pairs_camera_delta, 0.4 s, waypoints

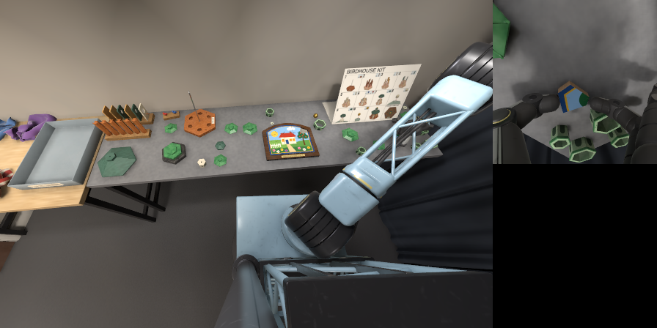R 898 -154 969, 21 37 91, 44 -86 25, 45, tips 0 -35 157, 30 123 159, 0 33 160, -30 124 157. Base. Head -2 63. Camera 804, 0 -45 -89

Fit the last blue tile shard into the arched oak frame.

grip=-22 thumb thumb_x=+0 thumb_y=+7 thumb_z=+0 index index_x=+0 index_y=+2 index_z=-2 middle middle_x=+0 middle_y=-9 middle_z=+0 ring ring_x=+0 ring_y=+0 ring_z=+0 | head pan=+0.1 tilt=+0.0
